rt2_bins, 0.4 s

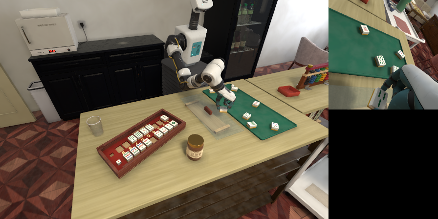R 638 -219 84, -2 -3 -100, 59 81 -4, 21, tips 15 21 124, 16 70 126, 6 44 64, -10 41 57, -22 41 52. Base. Camera 1105 -840 611, -70 38 -60, 50 87 -3

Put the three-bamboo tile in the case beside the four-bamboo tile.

0 101 58 128 128 128 98 240 128 128 128 128 128 128 128 129 128 127 129 127 128 129 127 128 128 128
